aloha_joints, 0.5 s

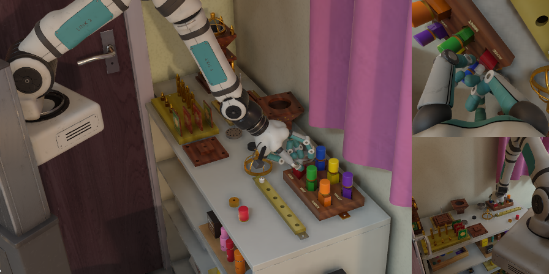R joints 39 50 109 13 -18 -107, 541 -416 71, 44 -45 -78, 62 78 -10, 30, tips 0 -27 146, -22 7 87, -9 -14 111, -14 21 147, -39 -13 146. Torso joints 766. Base. Camera -594 -1286 1115, 57 61 -55, 69 -72 -8
[0.685, 0.871, 1.902, 0.233, -0.317, -1.862, 0.19, 0.000, -0.027, 0.146, -0.022, 0.007, 0.087, -0.009, -0.014, 0.111, -0.014, 0.021, 0.147, -0.039, -0.013, 0.146, 0.766, 0.000, 0.000, 0.000]

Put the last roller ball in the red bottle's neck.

[0.702, 0.852, 1.981, 0.068, -0.427, -1.781, 0.21, 0.000, -0.027, 0.146, -0.020, 0.007, 0.093, -0.012, -0.016, 0.105, -0.015, 0.022, 0.147, -0.039, -0.013, 0.146, 0.766, 0.000, 0.000, 0.000]
